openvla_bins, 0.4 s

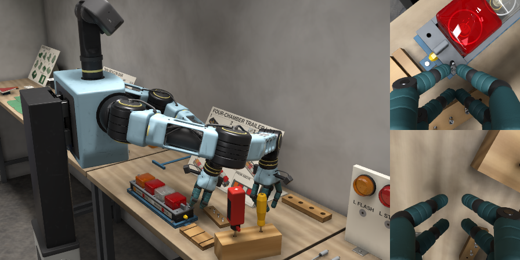R 229 239 1444, 0 94 33, -73 23 -65, 16, tips 19 -16 131, 19 16 131, -19 16 131, -19 -16 131. L 8 250 1538, -34 84 42, 8 -42 90, 5, tips 18 9 131, 19 -13 131, -19 -6 131, -19 8 131. Base. Camera 1666, -1 -94 -33

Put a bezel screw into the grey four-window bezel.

128 128 128 128 128 128 37 128 128 128 128 128 128 128 128 128 128 128 128 127 129 128 116 126 127 0 128 128 128 128 128 128 128 128 128 128 128 128 128 128 128
